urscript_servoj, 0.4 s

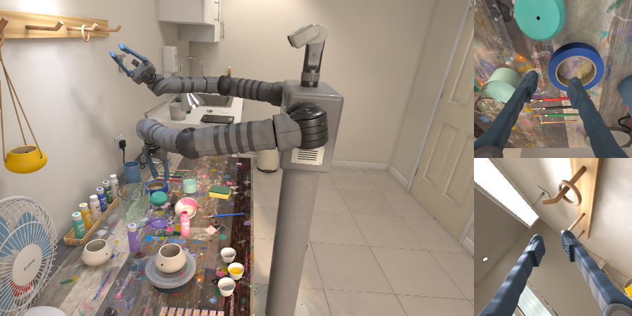R joints 91 28 -88 69 45 47 -100, 727 -1 630, 32 75 58, 75 18 -64, 26. L joints 77 3 -87 53 -116 90 -84, 616 -64 98, -7 -25 -97, 97 -26 0, 46. Camera 184 1088 714, 7 -92 -39, -99 -10 5
servoj([1.5804, 0.4834, -1.5307, 1.2090, 0.7859, 0.8252, -1.7412]) # right
rq_move(201) # right
servoj([1.3370, 0.0562, -1.5220, 0.9214, -2.0192, 1.5683, -1.4639]) # left
rq_move(160) # left

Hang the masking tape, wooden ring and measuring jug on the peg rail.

servoj([1.2514, -0.0182, -1.5309, 0.7960, -2.0316, 1.4806, -1.4866]) # left
